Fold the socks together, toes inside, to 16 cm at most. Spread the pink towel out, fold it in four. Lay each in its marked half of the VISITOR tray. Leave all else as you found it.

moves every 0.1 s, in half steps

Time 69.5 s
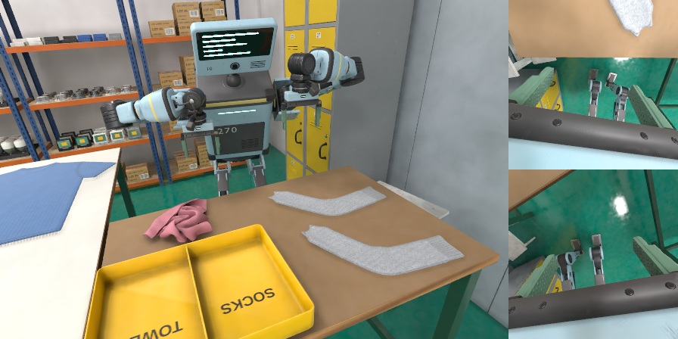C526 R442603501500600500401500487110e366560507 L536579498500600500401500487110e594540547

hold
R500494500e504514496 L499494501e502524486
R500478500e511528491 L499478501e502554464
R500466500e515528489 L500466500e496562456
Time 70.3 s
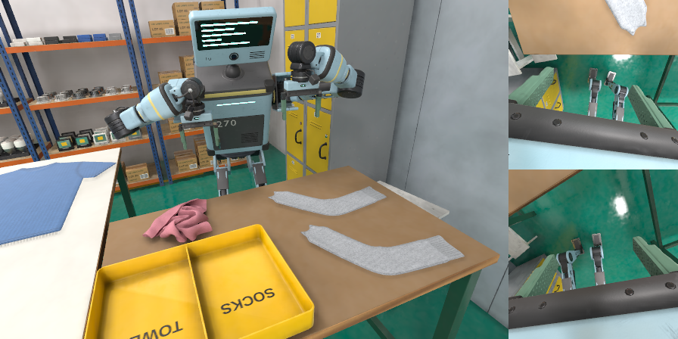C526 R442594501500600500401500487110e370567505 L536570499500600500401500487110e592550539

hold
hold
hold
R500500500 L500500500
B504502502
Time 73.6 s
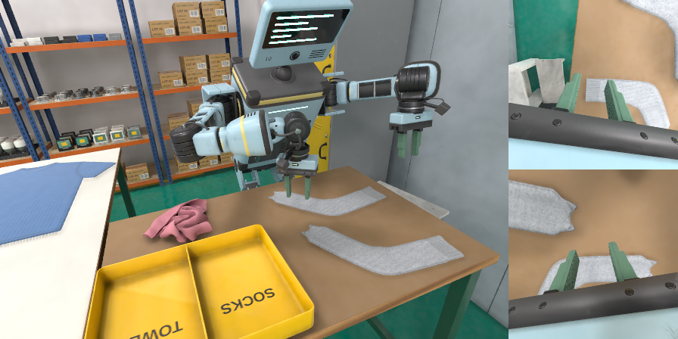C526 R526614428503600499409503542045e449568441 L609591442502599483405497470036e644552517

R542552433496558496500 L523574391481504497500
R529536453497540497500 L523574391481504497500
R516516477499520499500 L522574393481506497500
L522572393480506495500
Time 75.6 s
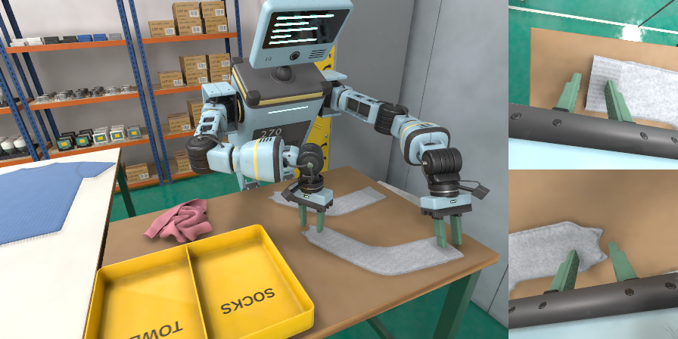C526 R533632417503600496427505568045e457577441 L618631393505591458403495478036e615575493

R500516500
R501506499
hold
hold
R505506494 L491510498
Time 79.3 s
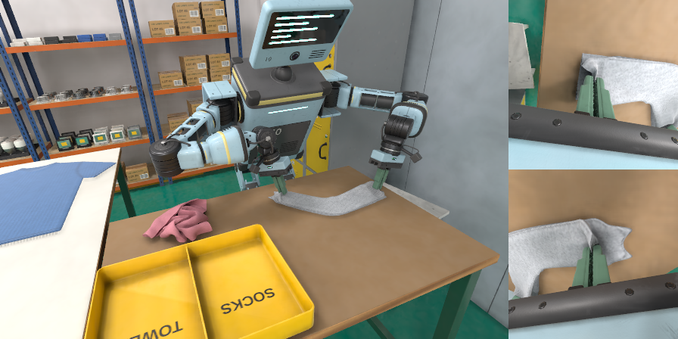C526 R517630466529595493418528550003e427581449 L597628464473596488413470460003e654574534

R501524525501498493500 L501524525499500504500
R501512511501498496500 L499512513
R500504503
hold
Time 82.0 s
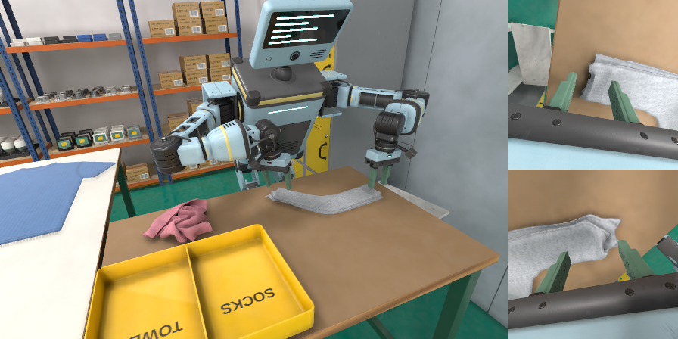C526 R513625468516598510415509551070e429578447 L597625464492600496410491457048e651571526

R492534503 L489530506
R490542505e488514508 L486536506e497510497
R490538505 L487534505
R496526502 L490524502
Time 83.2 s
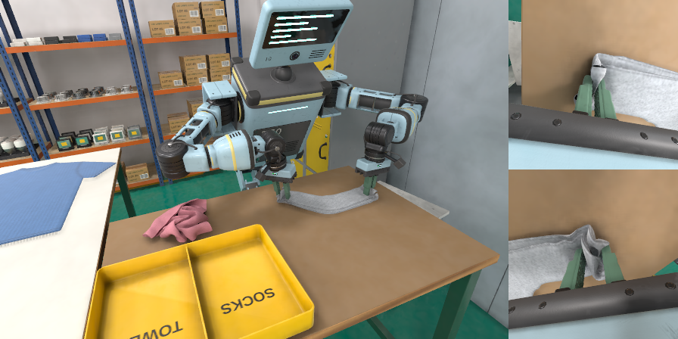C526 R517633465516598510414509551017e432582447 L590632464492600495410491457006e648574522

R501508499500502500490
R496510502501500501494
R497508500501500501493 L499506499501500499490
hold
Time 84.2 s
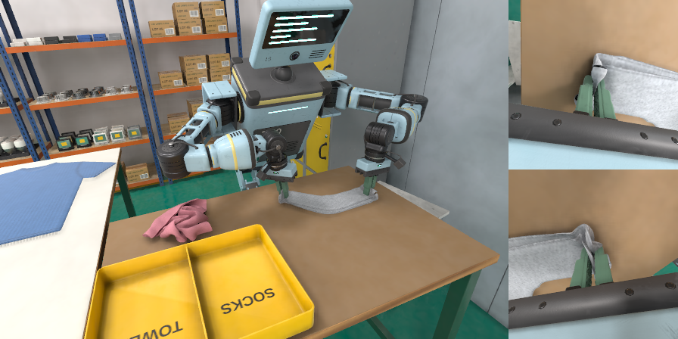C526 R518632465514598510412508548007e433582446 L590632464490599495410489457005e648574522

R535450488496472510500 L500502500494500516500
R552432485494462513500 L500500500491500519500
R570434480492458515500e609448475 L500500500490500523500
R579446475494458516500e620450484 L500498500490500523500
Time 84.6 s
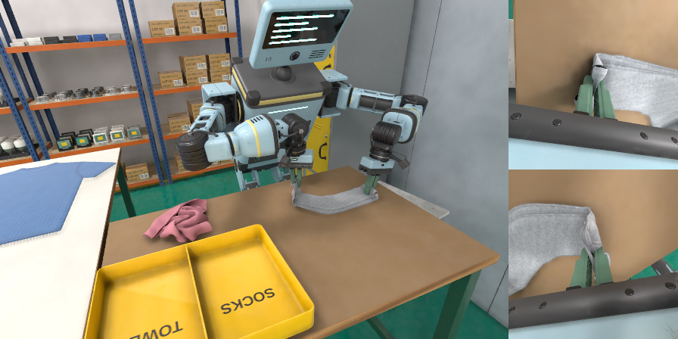C526 R530619461503600508402501522007e451574441 L590632464476596489413474459004e651576528

R586466473494458516500e616462494 L501498501490502523500
R593482471494456513500 L500496500488502522500
R593504471492456515500 L500498500488500522500
R592522473491456513500 L500496500491500522500
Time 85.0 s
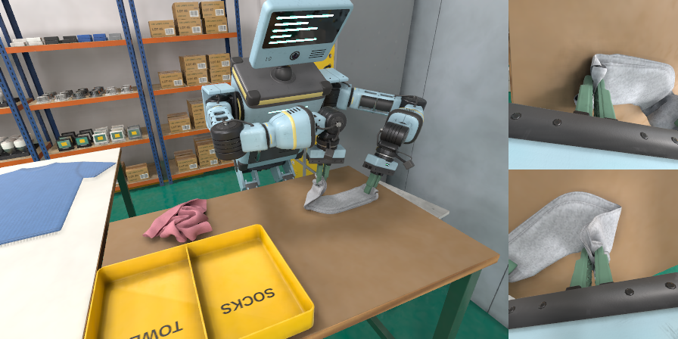C526 R550617455489599502401490490007e476567442 L590631464461590482418457462004e654579536

R584542473491454513500 L501498501492500517500
R570556477491454513500 L501498499495500512500
R547554483492464512500 L500500500497500506500
R529542489495474509500 L500500500
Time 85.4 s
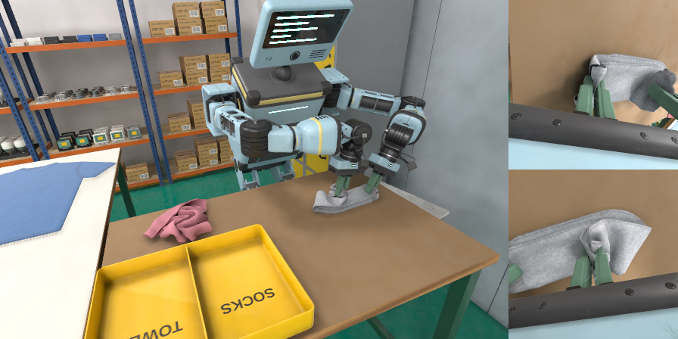C526 R563627451480598492410479462007e496570448 L590631464454587479422450463004e656580540

R514524494497486503500
hold
hold
hold
R500500500500500500528
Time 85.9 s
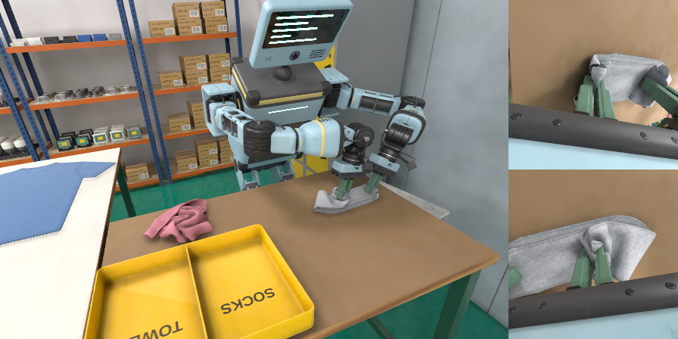C526 R564629451480598491412478459007e498571449 L590631464455587479421450463004e656580540

hold
hold
hold
hold
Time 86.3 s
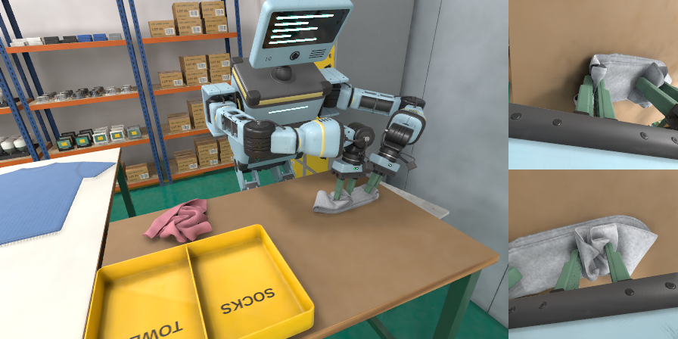C526 R564629451480598491412478459035e498571450 L590631464455587479421450463004e656580540

hold
R500498500
R500486500
R497470500
R486452498499502499500e487468491
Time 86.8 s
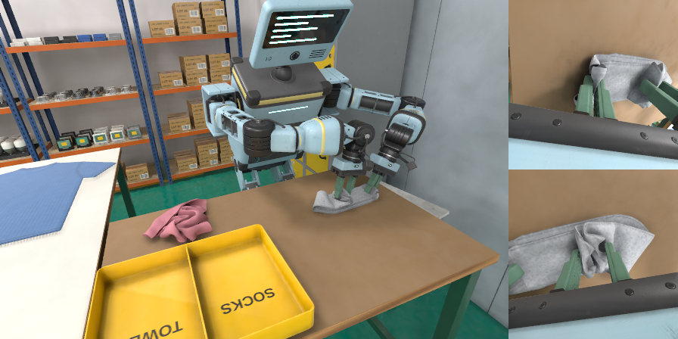C526 R564626451480598491412478459035e498569449 L590631464455587479421450463004e656580540

R476444497500504497500e472454486
R480462498501504499500e477466490
R493486499 Le497516503
L500502500e496528504
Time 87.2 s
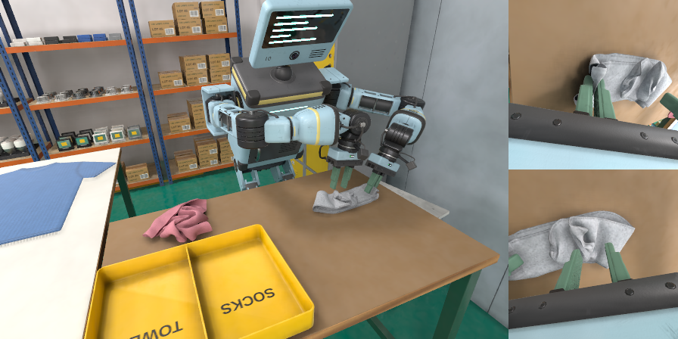C526 R560618450481598492410479461035e494563447 L590631464455587479421450463004e655582541

R486496498500502500500e483490492 Le496520502
R442484493501510496500e438480476 L497496500
R404474486501518493500e394480466 L491484498501500493500
R386474483501520490500e372488468 L483462492502500480500
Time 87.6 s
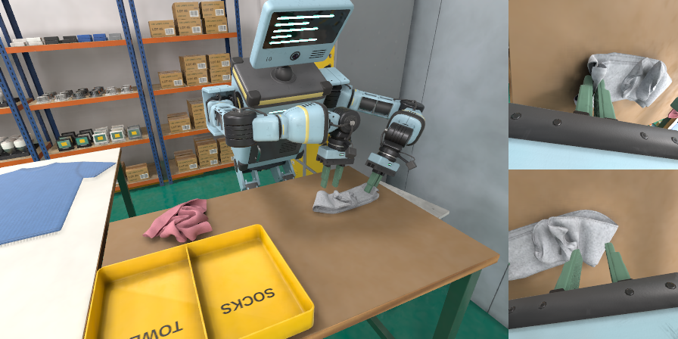C526 R550615449483598493407482467035e482560443 L589629464456587479421452463004e655583540

R382476485502522491500e369492478 L471442487501502469500
R380476486502522491500 L455432481502502459500
R380476486502522491500 L442432475502502453500
R379478485502522491500 L429442471503504452500
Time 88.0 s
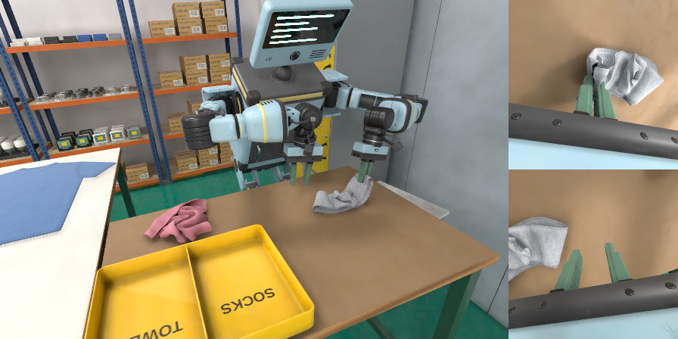C526 R524609446490599496402489482035e453559441 L581616460482597481410476464004e647574521

R380478483503520494500 L421456469505504450500e400430375
R382478485503520494500e370496536 L415474466503502449500e378434381
R383476486502522491500e371494550 L412490466503502449500e359456394
R385476484502522491500 L412508466503504449500e348482411
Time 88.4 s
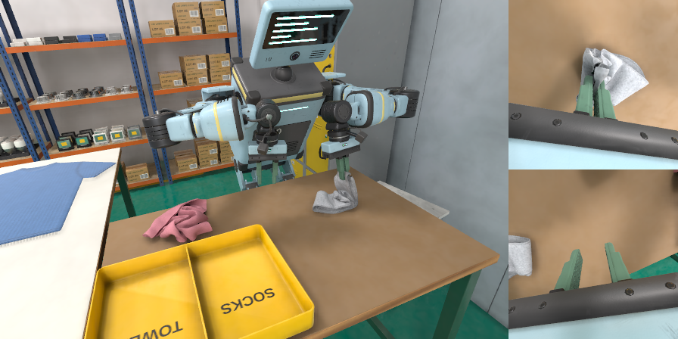C526 R499604442496600498400496497035e424558448 L563610453518597484407512466004e622562496

R396480487501518493500 L416528467502504448500
R423486490501514496500 L425546473503504446500
R452490494501508499500 L441552479503504449500
R479496497501504499500 L461546486501504460500
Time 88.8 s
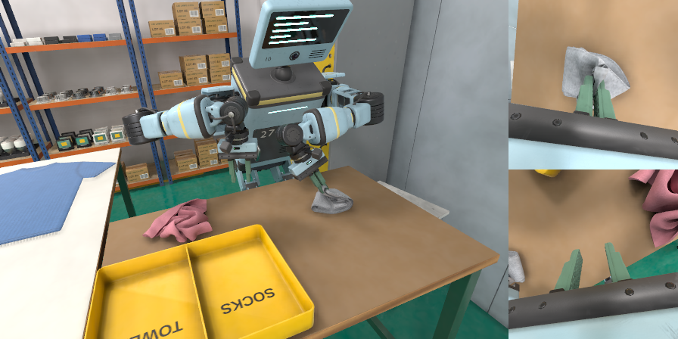C526 R481601440500600500400500508035e408559459 L547619447554583485418548469004e588563484

L478534491500502476500
R501500501 L490518496501502490500
hold
L500500500500500500500
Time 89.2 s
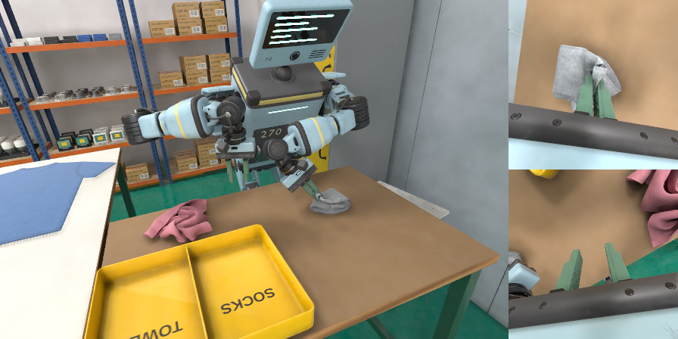C526 R481601440501600500400501509035e407559460 L544623446563576485423557470004e579565484

hold
hold
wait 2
L501500501500500500526
hold
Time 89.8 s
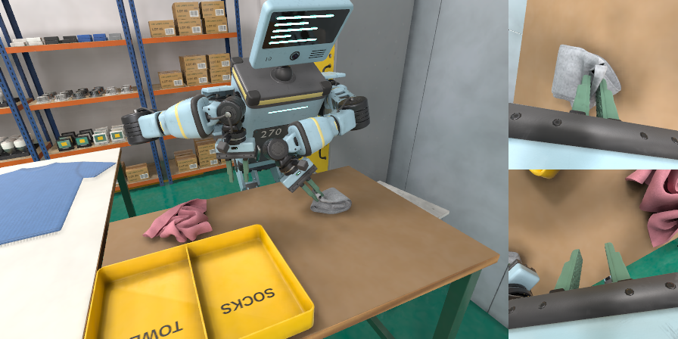C526 R481601440501600500400501509035e407559460 L545623446563576485424557469017e579565484

hold
hold
L499500499501500501500
L494500497506496508500
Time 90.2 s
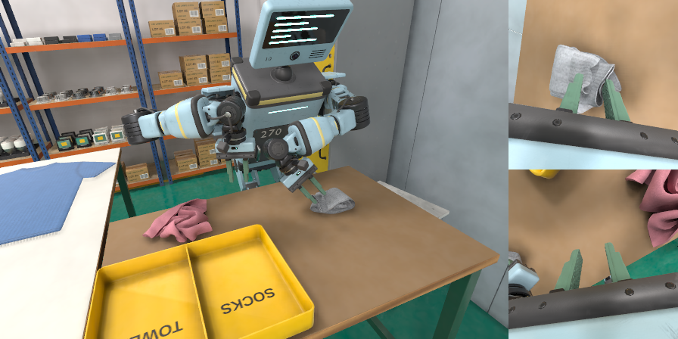C526 R481601440501600500400501509035e407559460 L544623446562577486423556470030e579565484

L490498496512490519500e507492501
L484494491521484533500e507476501
L477488490528478544500e511476502
L478474491523480540500e511474502
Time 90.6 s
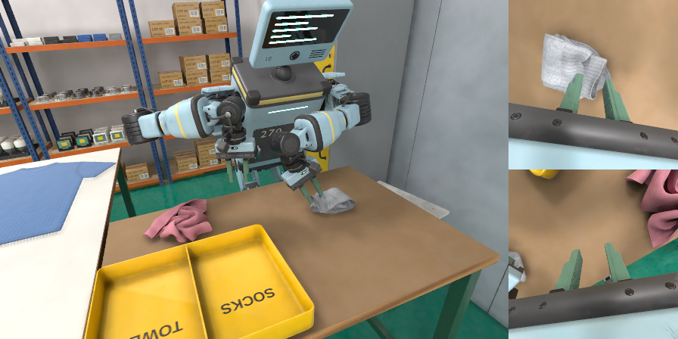C526 R481601440501600500400501509035e407559460 L540621444541591506415541467030e580562484

L488456495516488530500e513466501
L507436495505494524500
L525426493495498523500
L545424489489502530500
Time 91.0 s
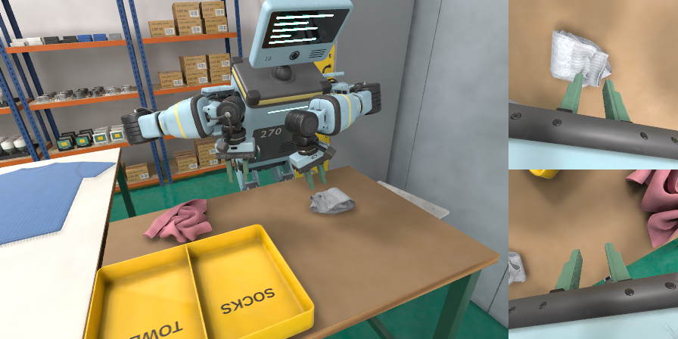C526 R481601440501600500400501509035e407559460 L543607443523597509410525465030e588554485

L556428486485502538500
L552442485488502535500
L536460490491502525500
L517480496495500514500
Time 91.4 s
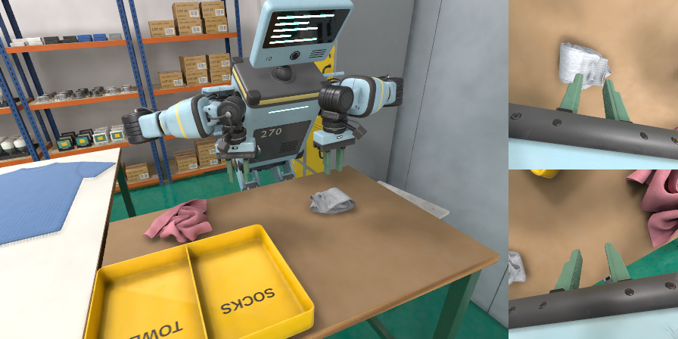C526 R481601440501600500400501509035e407559460 L552596440501600500406501465030e608550490

hold
L500500500500500500500
hold
hold
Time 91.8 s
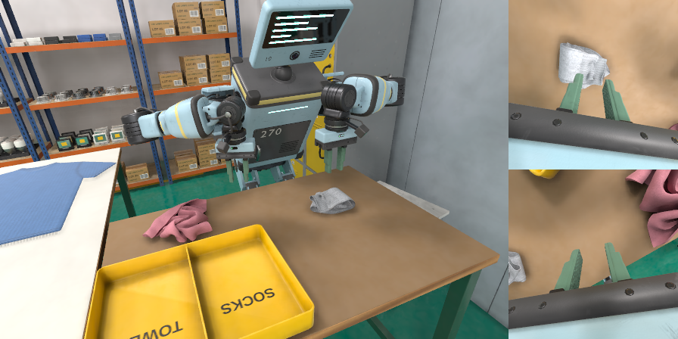C526 R481601440501600500400501509035e407559460 L552595440500600500406500465030e609551491

B499498500
B498495500
B497492500
B496489500
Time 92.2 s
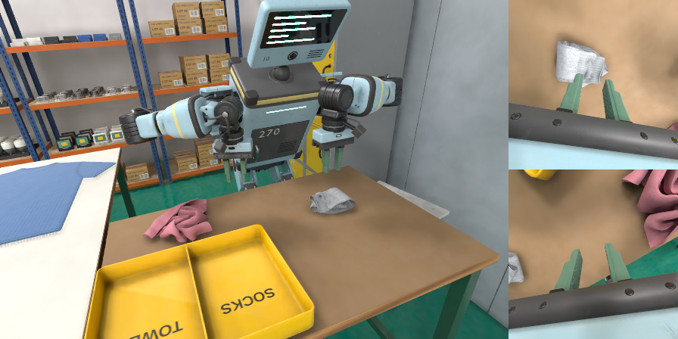C526 R478601440500600500400500509035e405559460 L550595440500600500406500465030e607551491

B495485500
B494482500
B493479500
B492476500
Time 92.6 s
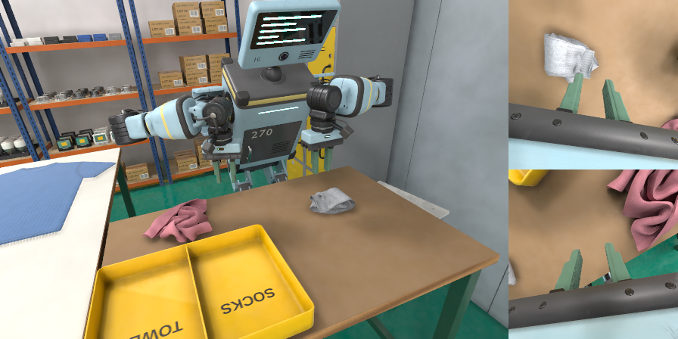C526 R470601440500600500400500509035e397559459 L541595440500600500406500465030e599551491

B491473501
B491470501
B490468500
B489467500
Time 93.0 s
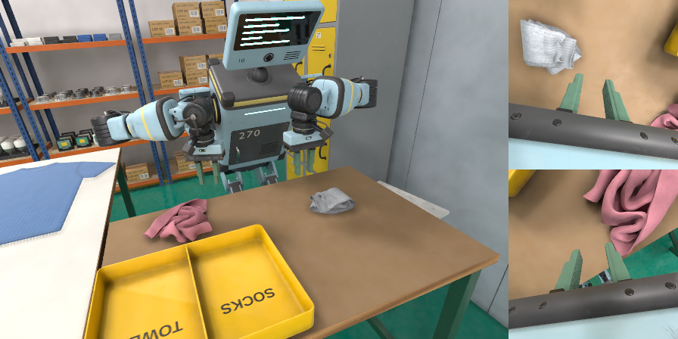C526 R456601439500600500400500508035e384559459 L528595439500600500406500465030e586551490

B488465500
L500500500 B488463500
B487462500
B487461501
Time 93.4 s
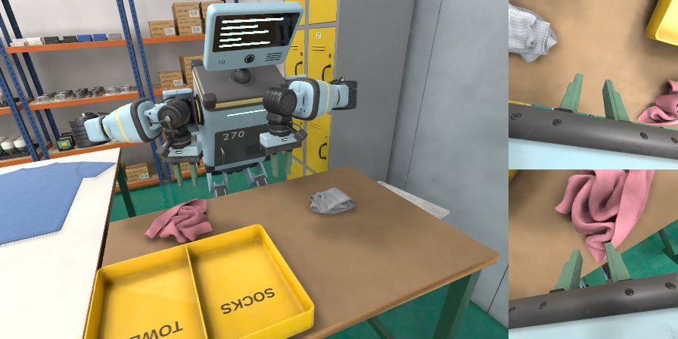C526 R439601439501600500400501508035e367559458 L511595439500600500406500465030e570551490

B487461501
B487461500
B487461500
B487461500
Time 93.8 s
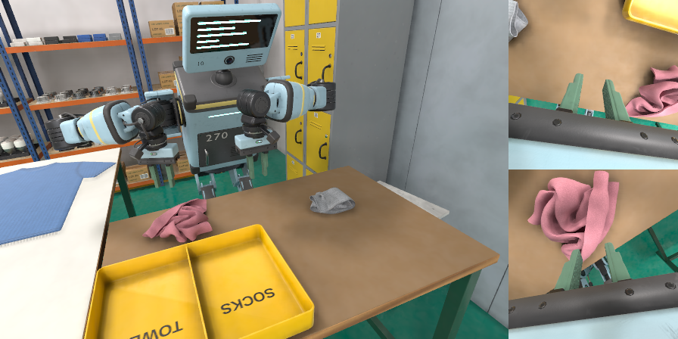C526 R421601438501600500400501508035e350559457 L493595438500600500406500465030e552551489

B487462501
B488463501
B488464500
B489466500
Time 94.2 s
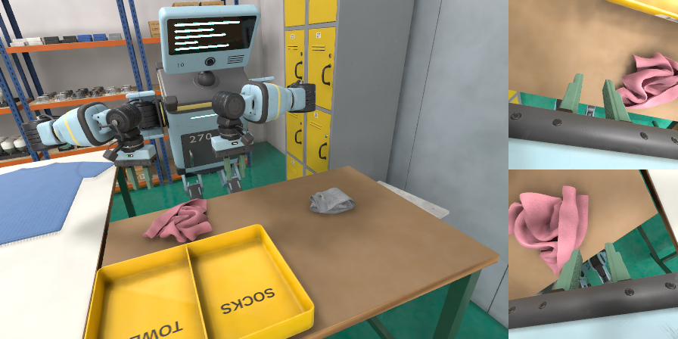C526 R405601437501600500400501508035e333559457 L477595438500600500406500465030e535551489

B489468500
B490470500
B491472500
B492475501
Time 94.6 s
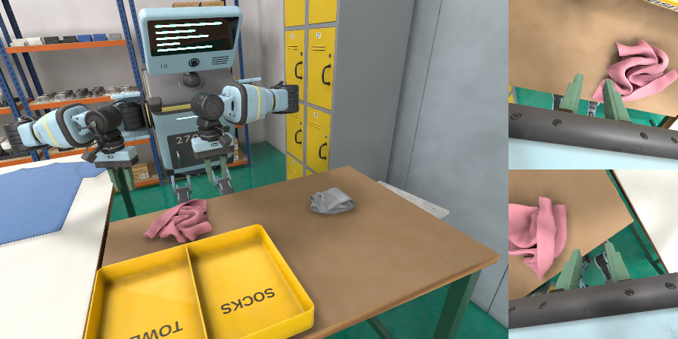C526 R392601437501600500400501508035e319559456 L463595437500600500406500465030e521551488

B493478501
B494481500
B495484500
B496487500
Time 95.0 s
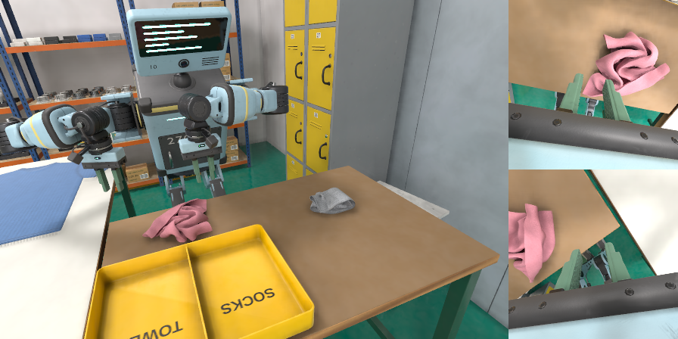C526 R383601436501600500400501508035e310559455 L455595437500600500407500464030e512551488

B497491500
B498494500
R503500500
hold
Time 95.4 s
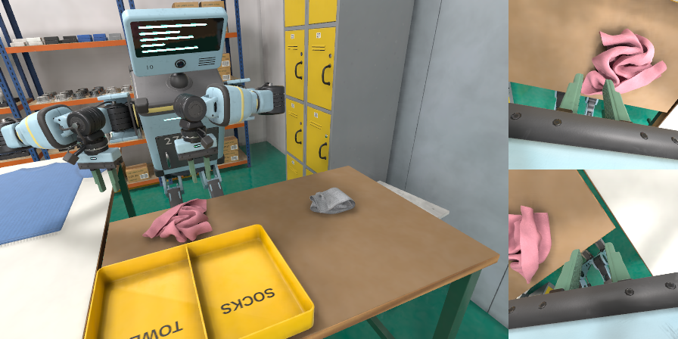C526 R381601436501600500400501508035e307559455 L453595437500600500407500464030e509551488

hold
hold
hold
hold
R517504508499490501497 L501512493503508503503
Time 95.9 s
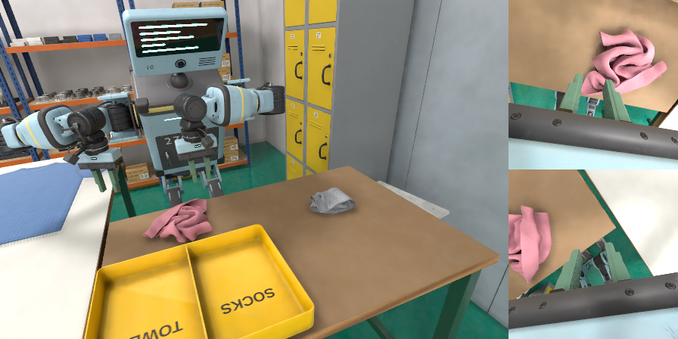C526 R382601436500600500400501507033e307559455 L453596437500600500406500465030e510551488

R539510516496480502500 L502528483507516507500
R567518528493466502500 L506550470512526511500
R587524538493454502500 L508564461515536513500
R600526545492446503500e594502447 L506572457516540515500
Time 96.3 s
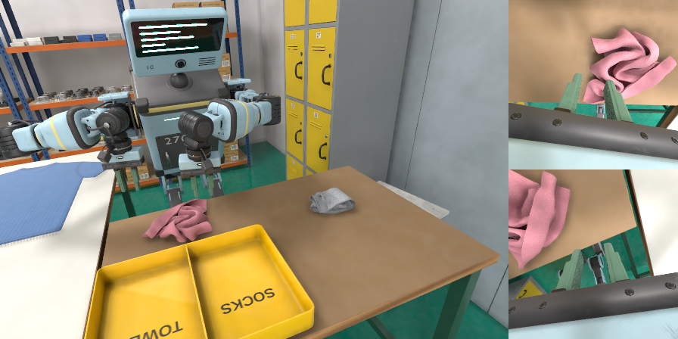C526 R397605443499600495402498479032e318560448 L454607430493599511401494486033e506558485

R603526544490446502500e602496452 L507570460515540516500
R601526546490446502500 L504556469511532512500
R601524546490446502500 L502538480507522507500
R603524544492444503500 L501518490504510504500
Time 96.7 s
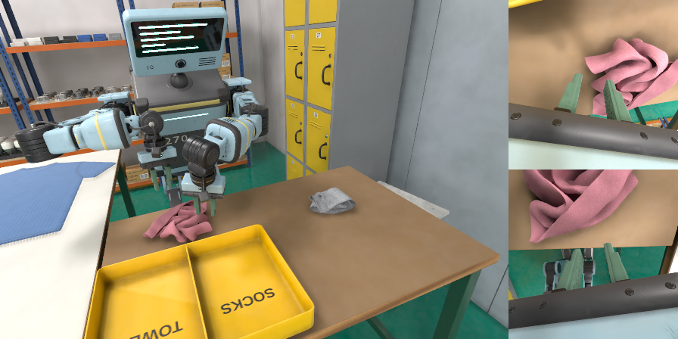C526 R420611453501599488419493442032e342560438 L455617424488597521401486506033e495565482

R603526544492444503500
R601526546492446500500e613504494
R594524542492450500500
R572518533493462502500
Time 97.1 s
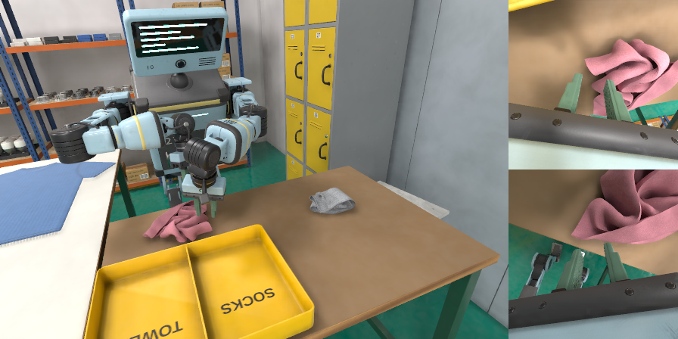C526 R440616462504598482447487416032e367561436 L455617423487597521401486506033e494566482

R551512522496474502500
R526506510499486499500
hold
hold
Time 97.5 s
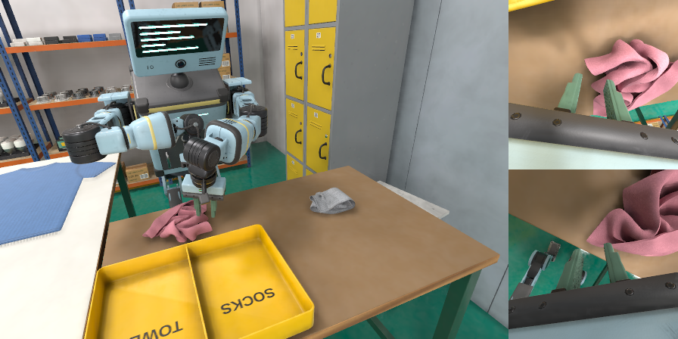C526 R445617464506598482454486412032e374562437 L455617423487597521401486506033e494566482

hold
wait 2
L501498499
hold
hold
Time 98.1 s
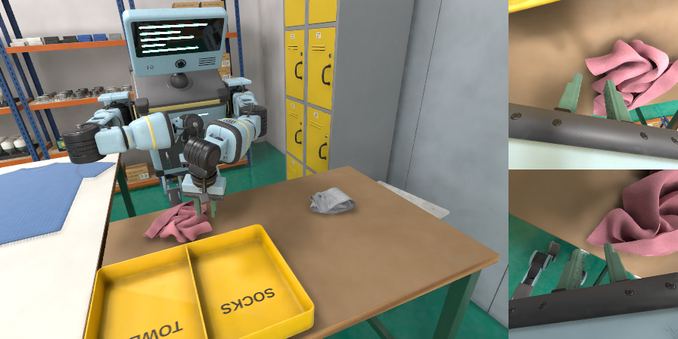C526 R445617464506598482454487412032e374562437 L455617423487597521401486506033e494566482

hold
R500510500 L500510500
R501522499 L501520499
R503536497 L501534499
R501546496 L501542499
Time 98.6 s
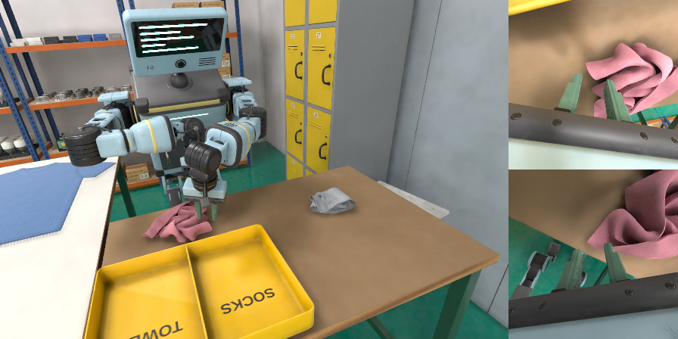C526 R445622464506598482454487412032e374565437 L455621423487597521401486506033e493568482

R501552496 L503548500
R503552497e501522501 L501546499
R503542497 L500538500
R500526497 L500526500
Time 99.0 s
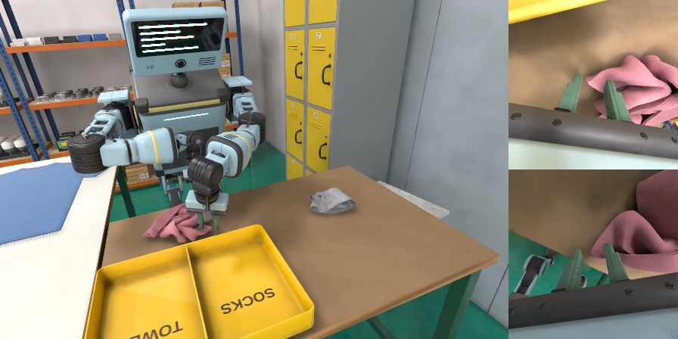C526 R446632463506598482454486412032e374570438 L456630423487597521401486506033e492573482

R498512496 L497514500
R497508492500500500468 L493506499500502500467
R494508489 L489506501500502500500
R492508485 L492504500
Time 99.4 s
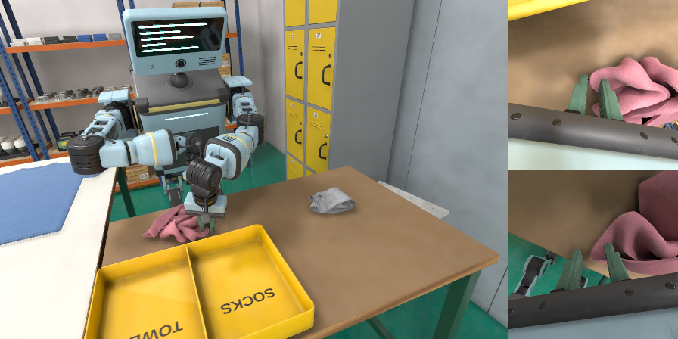C526 R446633463507598483454488412033e373571437 L454631423487597521401485507010e491573482

R491510483 L494506500
R492510482 L494508497
hold
R494508486
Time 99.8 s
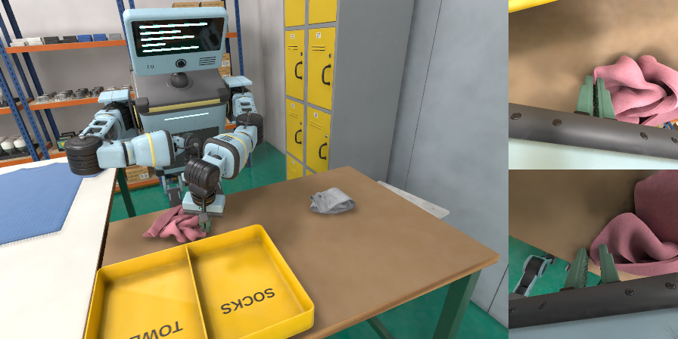C526 R445633461507598483454488412010e372571437 L453631423487597521401486506004e490573482

hold
hold
R487490505500496500500 L500492503500490500500
R475470513501492499500 L503470508503480500500
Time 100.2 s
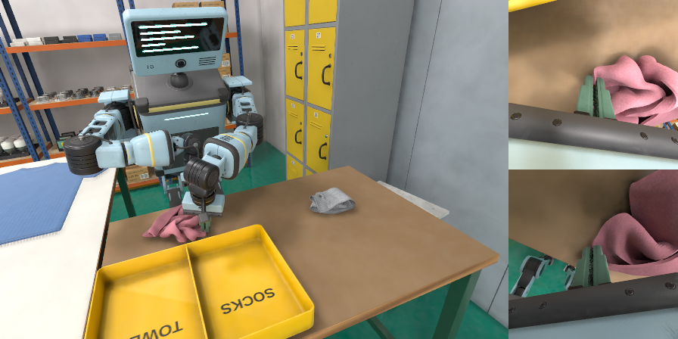C526 R444632461506598482455487412003e371570437 L453631423487597521401486504004e491573482

R460438523501486496500 L509436517504466501500
R446414532501480496500 L513410525504454501500
R437404537501478496500e439442499 L517400529506448503500
R434402534504476496500e429440504 L517398532509446502500
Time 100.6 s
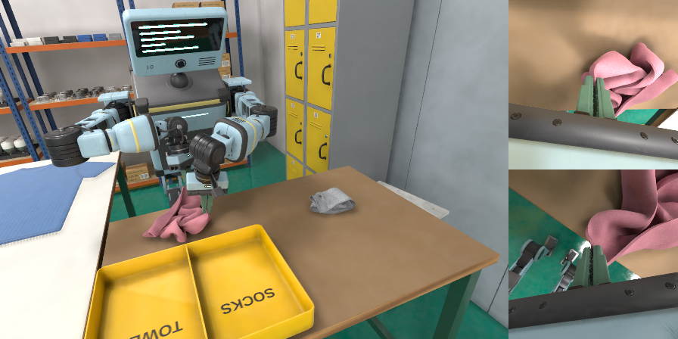C526 R433616467513598484466489407003e360561436 L455614428481596518405486473004e504566485

R432402527504476496500 L519398539509444502500
R429402522504476496500 L521398546507444501500
R427402518504476496500 L522400553507444501500
R426404514504474496500 L523400558509442502500e569448543
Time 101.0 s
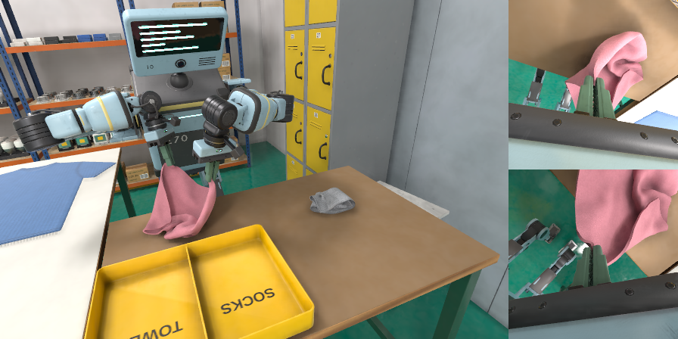C526 R418595472519597489483492402003e341551439 L460592438473595513424487437004e518557491

R424410507505474494500 L522408568509440502500
R425418499505472494500e396490543 L519416577509438502500
R426426492505472494500e403494550 L517424588509436502500
R427436485505470494500 L513436598509434502500
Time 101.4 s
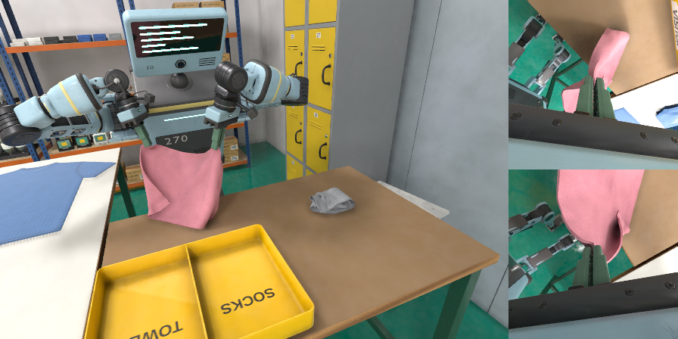C526 R402577472526597497502496400003e319548449 L464574454467594505460491409004e533546504

R434452478505470494500 L507456606509432502500
R439468472504470493500 L500472610509432502500
R449486467504472493500 L493488612509434502500
R457498467503474494500 L487500610509438502500e535472569
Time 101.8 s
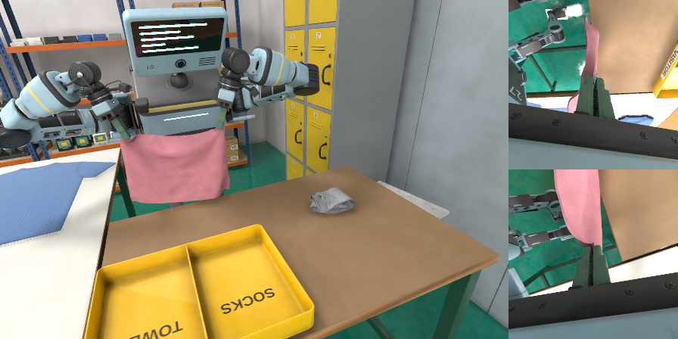C526 R389570466531595506523498403003e304554459 L464568478467594493509496400004e545540520

R468502473503478497500 L487506588509450502500e523472556
R478502483503484497500 L492506560506466503500
R488502489 L497502530504482501500
R496500496
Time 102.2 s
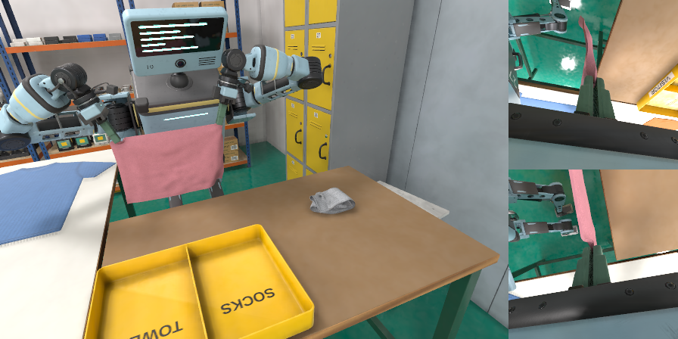C526 R384570462533594511535499406003e299557463 L462569492468594488535500406004e548536529

hold
hold
hold
hold
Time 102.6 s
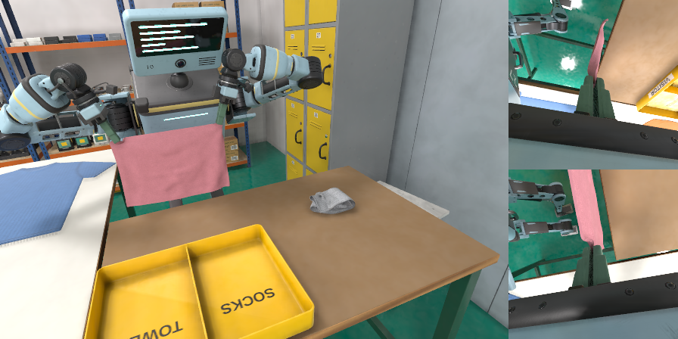C526 R384570462533594511535499406003e299557463 L462569492468594488535500406004e548536529

hold
hold
hold
hold
